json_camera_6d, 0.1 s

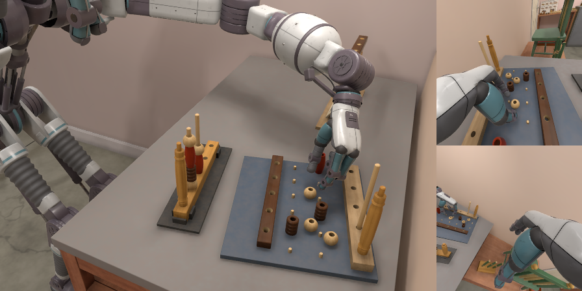R -195 -146 413, 0 82 57, 89 26 -38, 119, tips 21 -14 152, 30 130 154, 6 130 155. L 233 67 881, -36 81 47, -21 -56 80, 24, tips 21 -27 153, 22 -89 155, 9 -54 92. Base. Camera 627, 0 -82 -57
{"right": {"position": [-0.195, -0.146, 0.413], "rotation": [0.464, -0.503, 0.729, 0.886, 0.263, -0.382], "gripper": 0.119, "thumb": [0.021, -0.014, 0.152], "index": [0.030, 0.130, 0.154], "middle": [0.006, 0.130, 0.155]}, "left": {"position": [0.233, 0.067, 0.881], "rotation": [-0.908, -0.190, -0.374, -0.212, -0.561, 0.801], "gripper": 0.024, "thumb": [0.021, -0.027, 0.153], "index": [0.022, -0.089, 0.155], "middle": [0.009, -0.054, 0.092]}, "base": [0.000, 0.000, 0.000]}

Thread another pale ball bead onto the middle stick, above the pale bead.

{"right": {"position": [-0.195, -0.145, 0.412], "rotation": [0.464, -0.504, 0.729, 0.886, 0.264, -0.382], "gripper": 0.119, "thumb": [0.021, -0.014, 0.152], "index": [0.030, 0.130, 0.154], "middle": [0.006, 0.130, 0.155]}, "left": {"position": [0.229, 0.085, 0.881], "rotation": [-0.908, -0.193, -0.372, -0.212, -0.553, 0.805], "gripper": 0.023, "thumb": [0.022, -0.027, 0.153], "index": [0.022, -0.089, 0.155], "middle": [0.009, -0.054, 0.093]}, "base": [0.000, 0.000, 0.000]}
